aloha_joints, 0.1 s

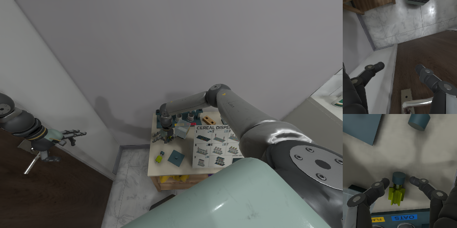R joints 75 27 -114 78 -58 -7 75, 530 -187 37, 0 0 -100, 40 92 -1, 38, tips 0 -30 145, 23 102 129, 0 26 147, -23 103 129. L joints 108 48 -118 94 -74 10 92, 554 333 277, 0 0 -100, -74 68 0, 60, tips 0 40 145, 23 -103 129, 0 -38 147, -23 -102 129. Torso joints 832. Base. Head -25 48. Camera 128 -32 807, 60 -28 -75, -42 -91 0
[1.876, 0.842, -2.067, 1.637, -1.293, 0.179, 1.599, 0.48, 0.000, 0.040, 0.145, 0.023, -0.103, 0.129, 0.000, -0.038, 0.147, -0.023, -0.102, 0.129, 1.311, 0.479, -1.983, 1.368, -1.007, -0.128, 1.316, 0.30, 0.000, -0.030, 0.145, 0.023, 0.102, 0.129, 0.000, 0.026, 0.147, -0.023, 0.103, 0.129, 0.832, 0.000, 0.000, 0.000, -0.434, 0.839]

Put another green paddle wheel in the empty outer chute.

[1.877, 0.843, -2.067, 1.638, -1.293, 0.179, 1.599, 0.49, 0.000, 0.040, 0.145, 0.023, -0.102, 0.130, 0.000, -0.039, 0.147, -0.023, -0.102, 0.129, 1.289, 0.468, -1.987, 1.341, -0.987, -0.136, 1.306, 0.23, 0.000, -0.025, 0.145, 0.023, 0.103, 0.130, 0.000, 0.021, 0.147, -0.023, 0.103, 0.129, 0.832, 0.000, 0.000, 0.000, -0.431, 0.839]
